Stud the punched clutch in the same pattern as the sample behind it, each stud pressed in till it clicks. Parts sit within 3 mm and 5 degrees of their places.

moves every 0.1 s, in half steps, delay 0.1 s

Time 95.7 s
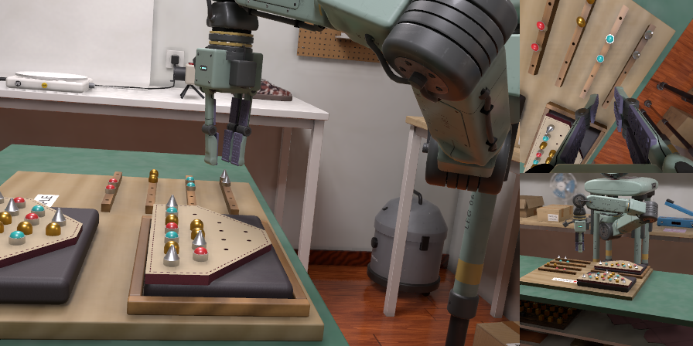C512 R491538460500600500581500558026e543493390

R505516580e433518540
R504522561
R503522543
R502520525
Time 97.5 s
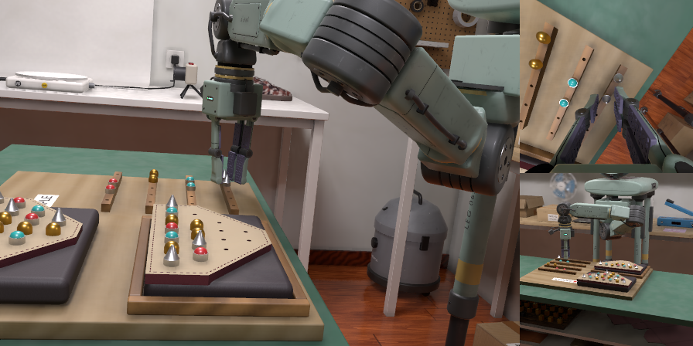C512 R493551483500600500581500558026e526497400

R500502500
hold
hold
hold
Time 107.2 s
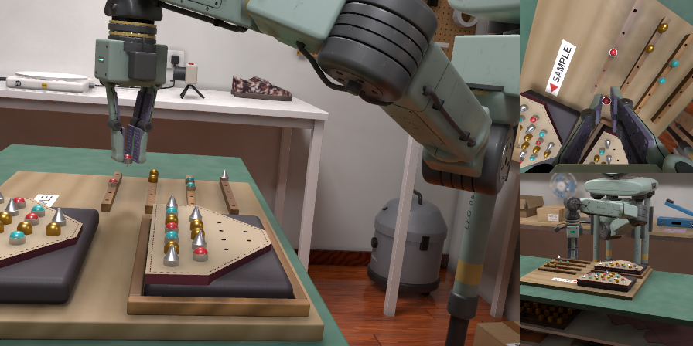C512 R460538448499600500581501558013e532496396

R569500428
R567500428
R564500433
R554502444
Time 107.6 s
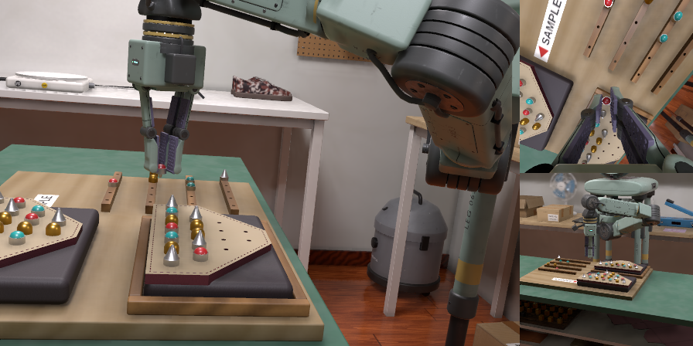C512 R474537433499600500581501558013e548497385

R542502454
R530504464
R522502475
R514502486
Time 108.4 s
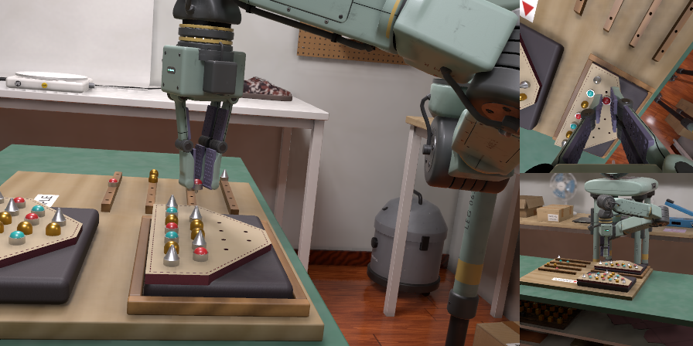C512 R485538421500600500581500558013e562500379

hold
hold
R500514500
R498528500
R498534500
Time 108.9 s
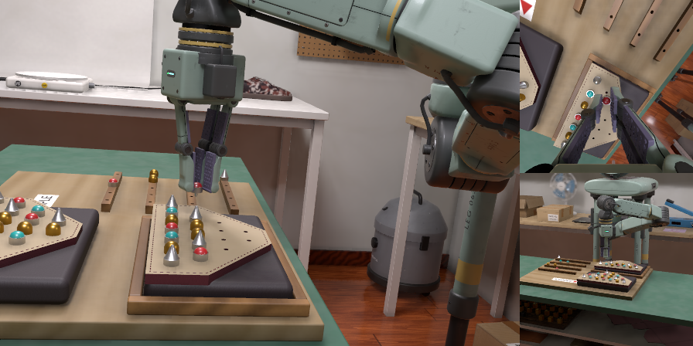C512 R485540421500600500581500558013e562501379

R500528502
R502524500
R500520500
R500518500
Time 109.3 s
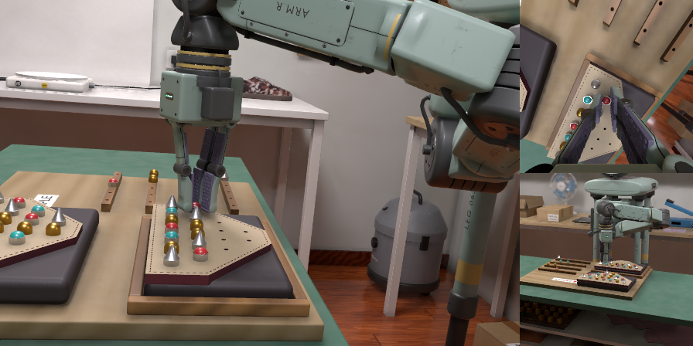C512 R485546421500600500581500558013e563504378

R500522500
R500528500
R498530500
hold
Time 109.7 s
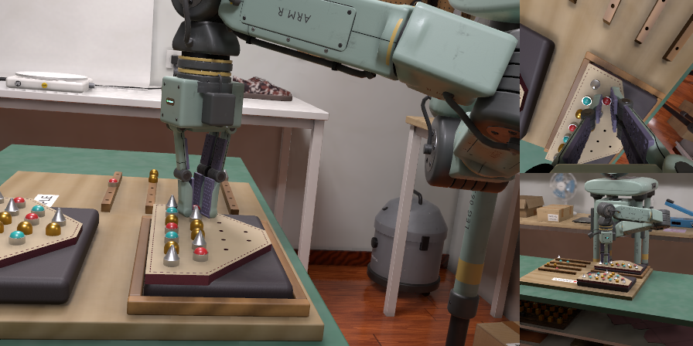C512 R485547421499600500581501558013e563504378

hold
R498512502
R498502502500500500510
R498500502500500500505
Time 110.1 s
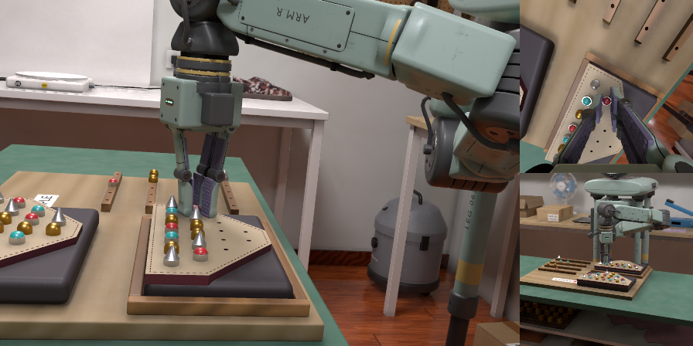C512 R485547421500600500581500558013e563504378

hold
hold
R500500500
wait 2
R500488500
R500476502
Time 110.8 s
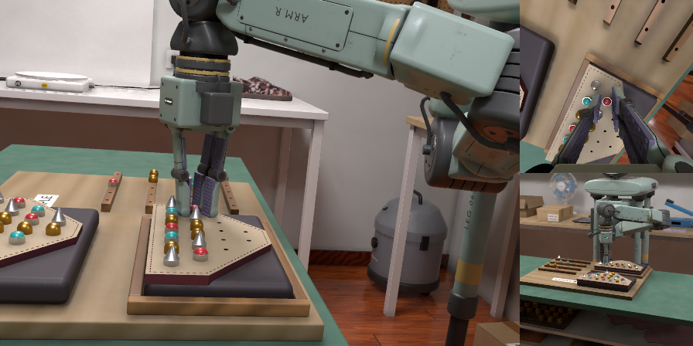C512 R485547421500600500581500558018e563504378

R498464512
R497462528500500500508
R493472554500498500500
R491486578500494500500
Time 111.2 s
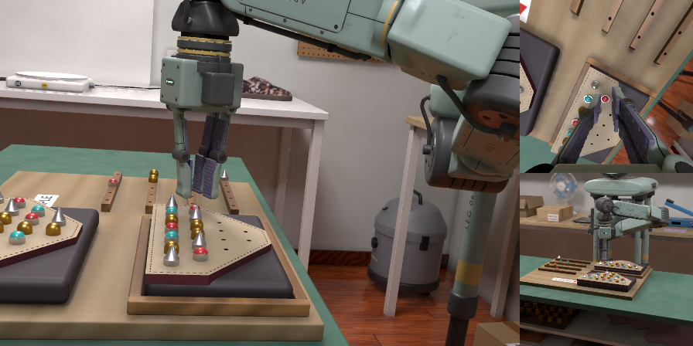C512 R485541422500600500581500558018e561501379

R489496593500488500500
R488498599500484500500
R487500601500484500500
R487500601502484500500e433490538
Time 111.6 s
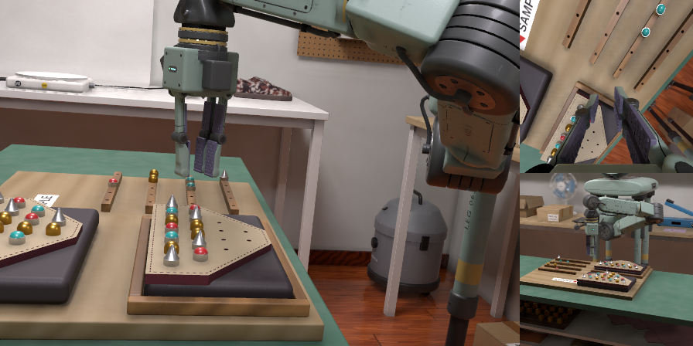C512 R483538441500600499577500564026e551495385

R487500601502484500500e424504540
R488502599502484500500e430498545
R488506595500484500500e436496546
R490510587500486500500e434512544
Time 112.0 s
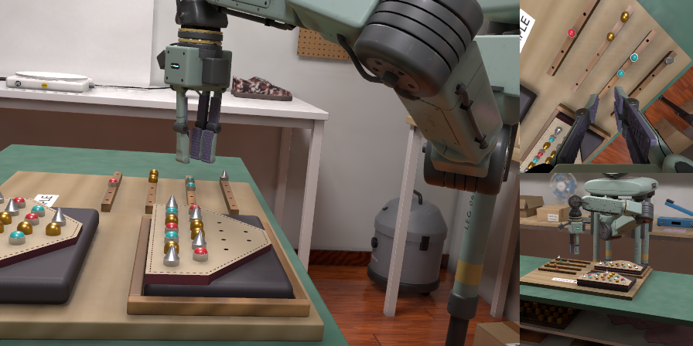C512 R480538463500600500569500573026e537493394

R492516574502486500500e443516537
R493522558502486500500
R496522538502488500500
R498520524500492500500
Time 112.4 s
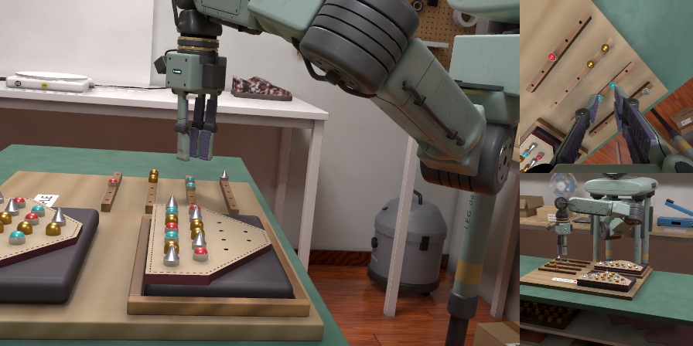C512 R478542478501600500561500579026e525494402

R498516512
R499508504500498502500
R500504500
R500500498502498500500
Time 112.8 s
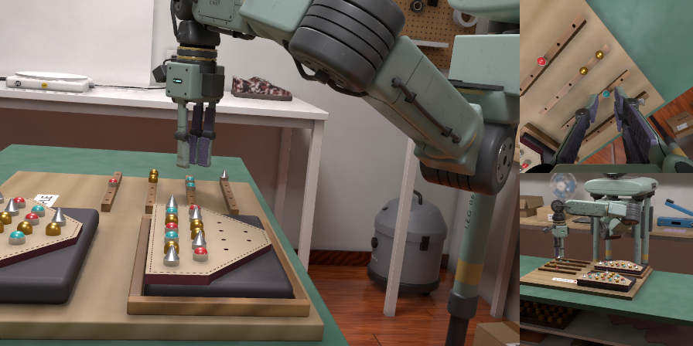C512 R478545482501600500558500582026e523494404

R500500500
R500500500
hold
hold
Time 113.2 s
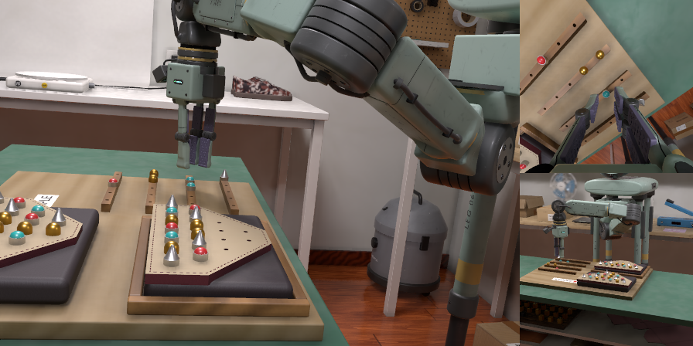C512 R478545482500600500557500582026e524495404

R500514500
R500526500
R500530500
R500524500
R500516500
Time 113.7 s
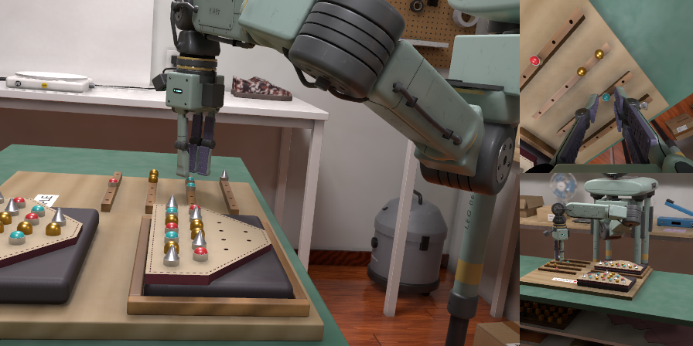C512 R478549481500600500557500582026e523496403

R500508500500500500474
R500504500
hold
R500502500
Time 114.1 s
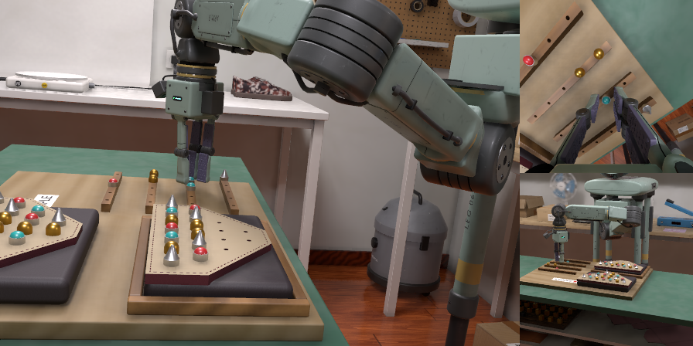C512 R478551482500600500557500582021e523497403

hold
hold
hold
hold
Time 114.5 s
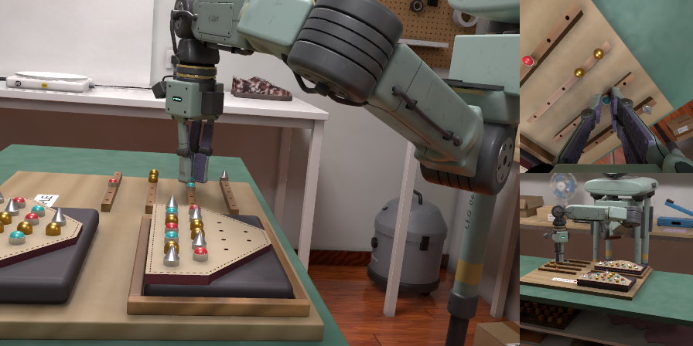C512 R478552482500600500557500582013e523497403

R500488500
R500472498
R502454490
R504446476
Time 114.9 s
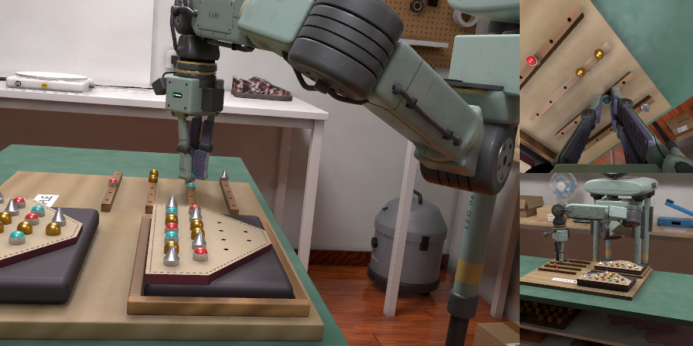C512 R478549481500600500557500582013e523496403

R510446449
R515454423
R520474406
R522490392
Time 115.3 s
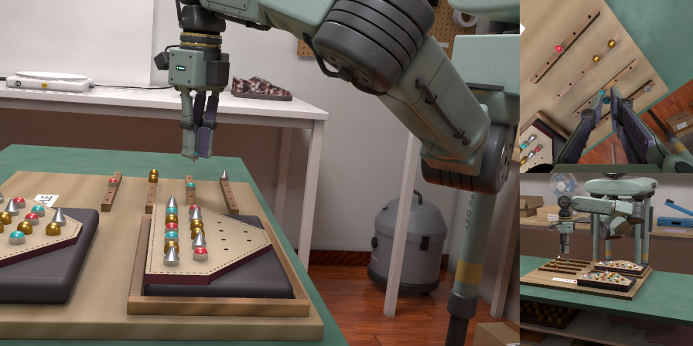C512 R479539474500600501557500582013e531493398

R522500390
R522502390
R522500388
R524500392
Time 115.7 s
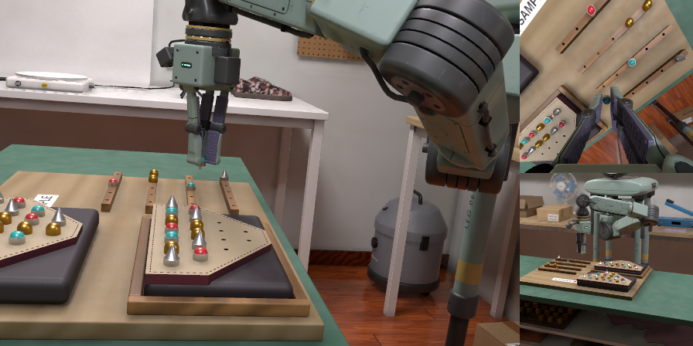C512 R484537449500600501557499582013e546498386

R522500392e576510470
R522500390e583498477
R522500388e576502482
R522500390e567508485
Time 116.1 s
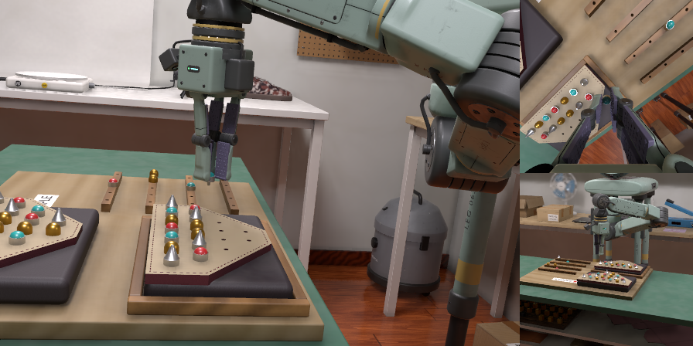C512 R488537429500600501557499582013e562501379

R521500398e564490494
R520500402e559486498
R518500418
R513502433
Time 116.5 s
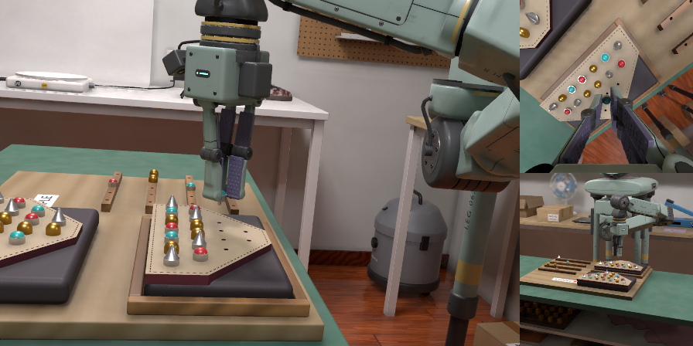C512 R494537405500600501557499582013e576500377

R508504449498500500500
R506504466
R504502478
R504502488
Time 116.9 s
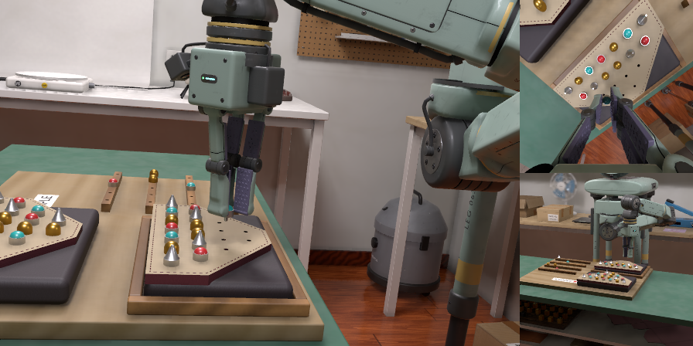C512 R496538393500600500557500582013e581502376

hold
hold
hold
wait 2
R498514500
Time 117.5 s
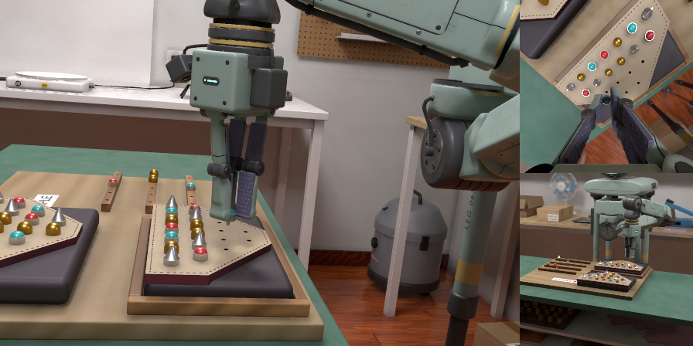C512 R496538392500600500557500582013e581503376

R498528500
R500534500
R500528500
R500524500
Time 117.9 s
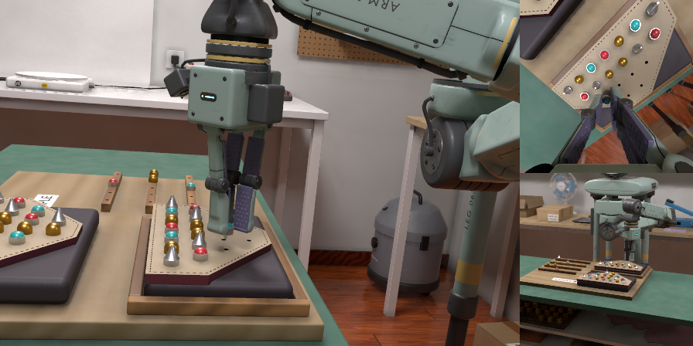C512 R496542392500600500557500582013e582505375

R500522500
R500522500
R498522500
R498526500
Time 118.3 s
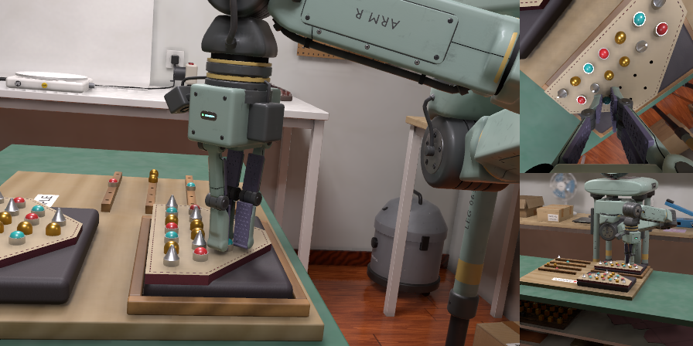C512 R496546392500600500557500582013e582507375

R498528500
R498526502
hold
hold
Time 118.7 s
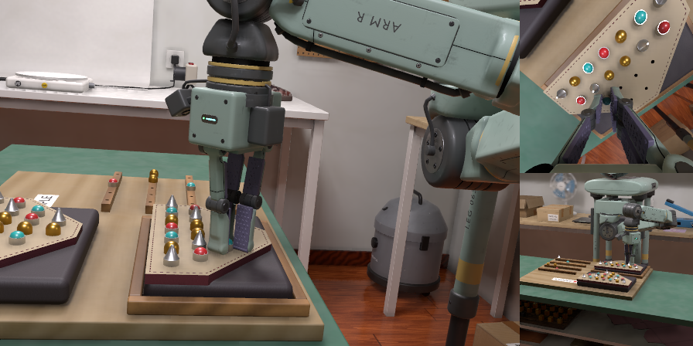C512 R496547392500600500557501582013e582507375

R498512502
R498502502500500500510
R498500502500500500505
hold
hold
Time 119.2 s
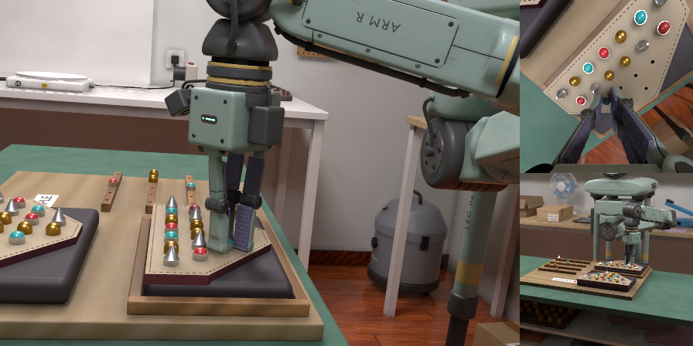C512 R496547392500600500557500582016e583507375

R500500500
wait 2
R500486500
R498472502
R493462515
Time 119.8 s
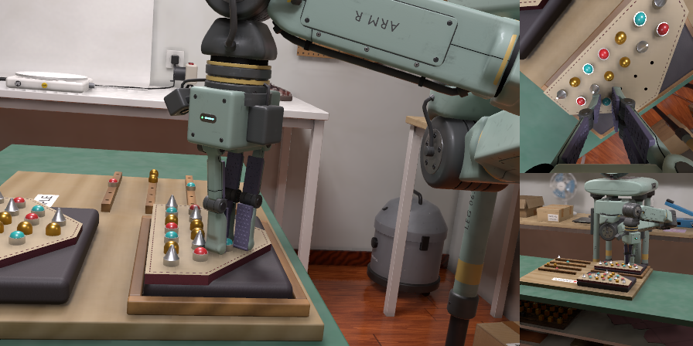C512 R496547392500600500557500582018e582506375

R489462533500500500508
R480474560
R470488582
R463498601
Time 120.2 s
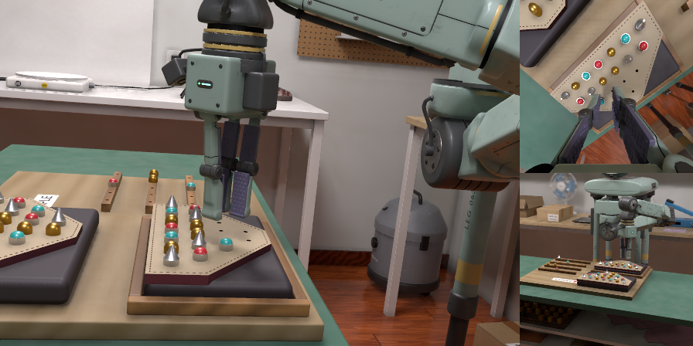C512 R494539396500600500557500582019e578502376

R462500605
R465500604
R462500607
R462500607
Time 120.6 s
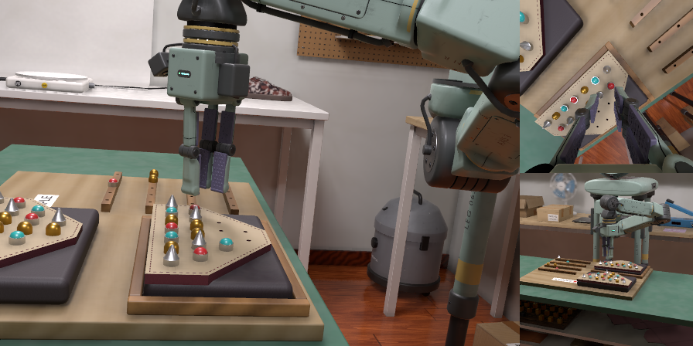C512 R486538420500600499557501582026e565497380

R462500605
R463500603
R462500605e411510538
R463500603e410516542
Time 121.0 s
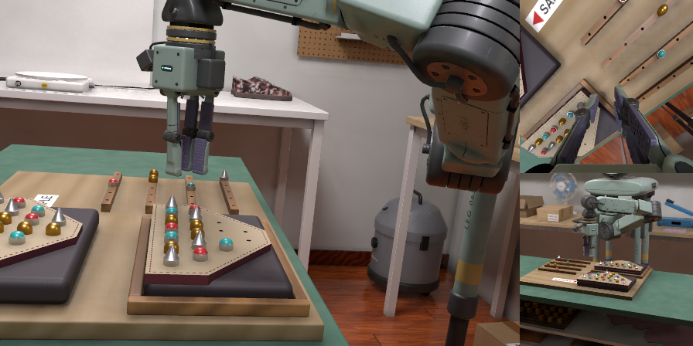C512 R478538442500600499557500582026e549492388

R462502605
R462500605
R464500606
R465504602
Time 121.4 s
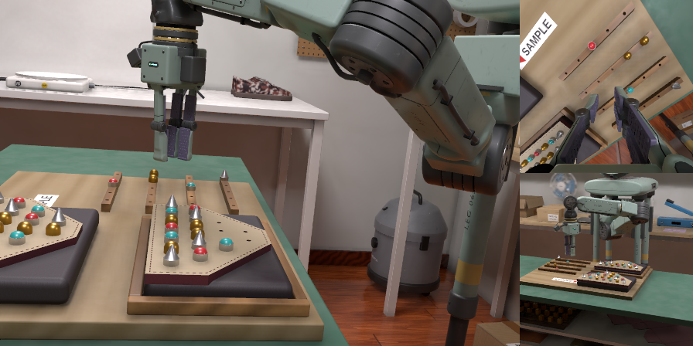C512 R471538464500600499557500582026e531493398

R466508594e429524561
R473514577e437536550
R477522563
R485524542
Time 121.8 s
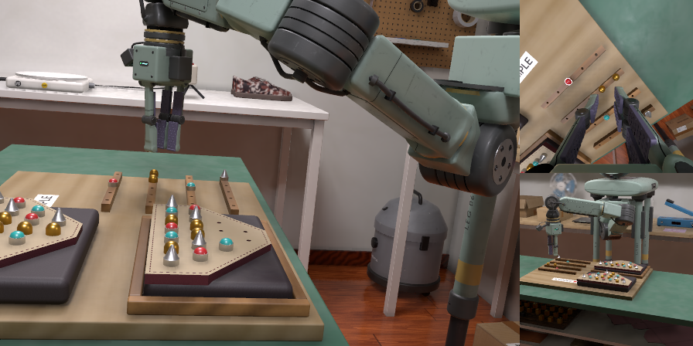C512 R465539481500600500557500582026e516496412

R492522525
R496518512
R497510504
R500504500
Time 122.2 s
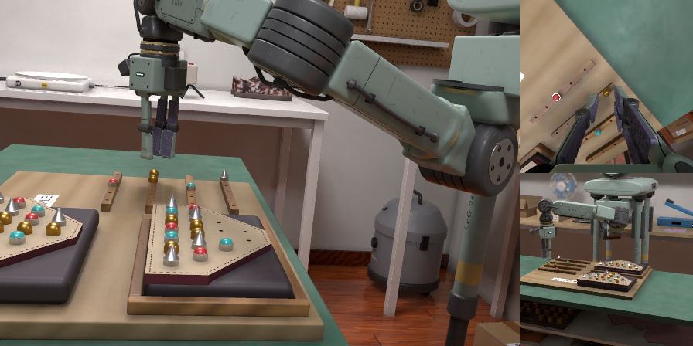C512 R462544489500600500557500582026e512498416

hold
R500500500
hold
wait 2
R500514500
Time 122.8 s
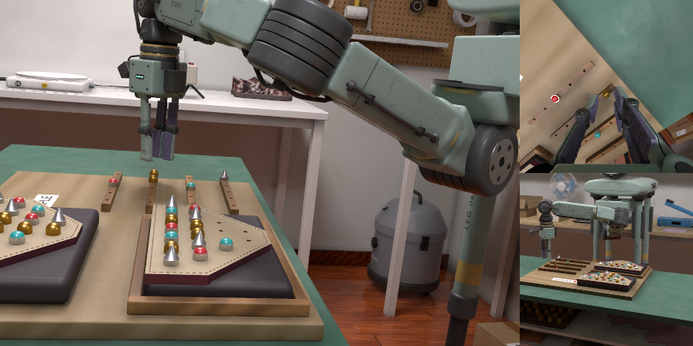C512 R462545489500600500557500582026e512498416

R500526500
R498530498
R498524500
R500516500
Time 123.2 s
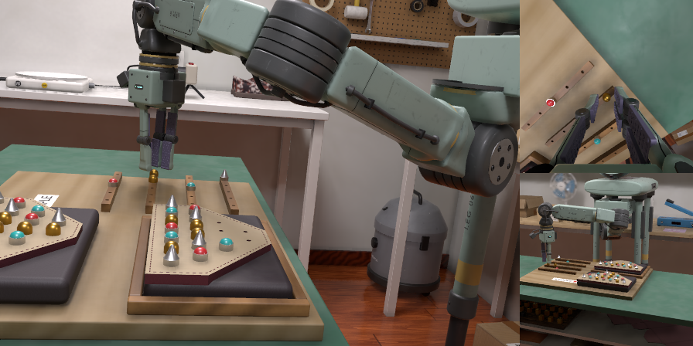C512 R461549489500600500557500582026e512500415

R502510500500502500474
hold
R500504500
hold
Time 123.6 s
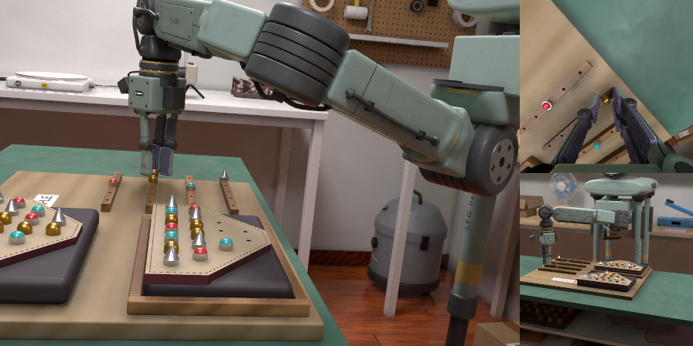C512 R462552489500600500557500582018e512501415

hold
hold
hold
hold
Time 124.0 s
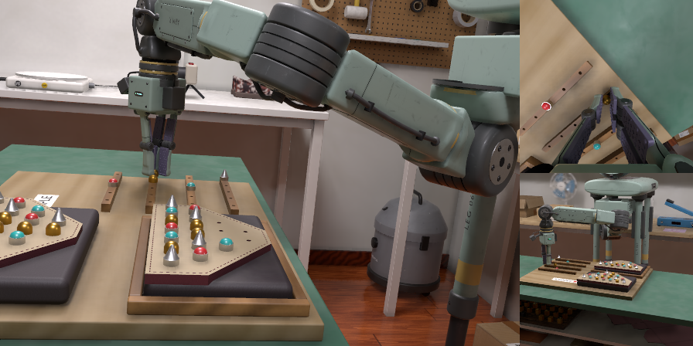C512 R462552489500600500557500582012e512501415

R500488500
R500474498
R503456492
R507448481
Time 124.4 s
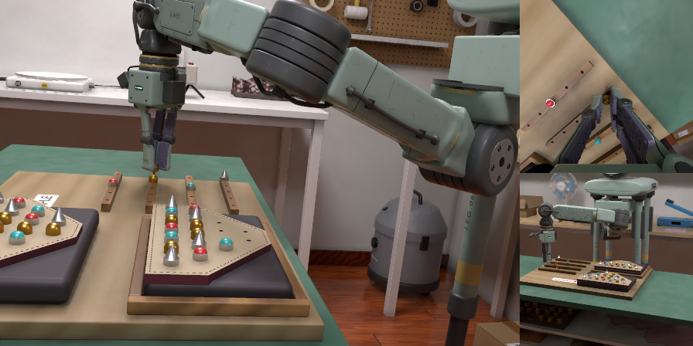C512 R462548489500600500557500582012e512500415

R515446458
R523456435
R530472416
R536486405
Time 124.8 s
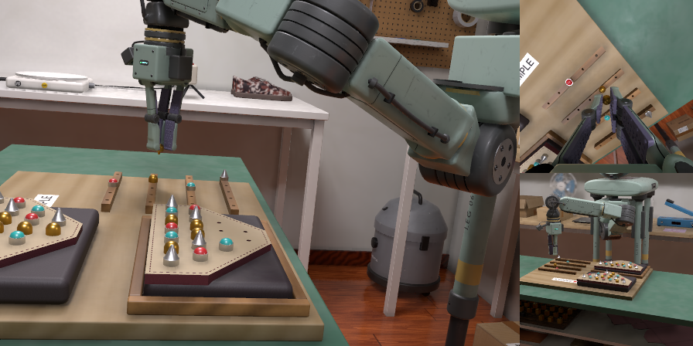C512 R465538479499600500557500582012e518496410

R539496401
R536500403
R536502403
R536502403
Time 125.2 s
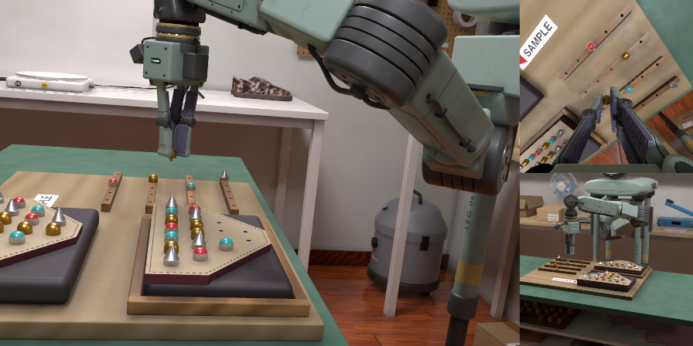C512 R473537459499600500557500582012e531497396

R536500403
R537500401
R536500403
R534500402e582496469
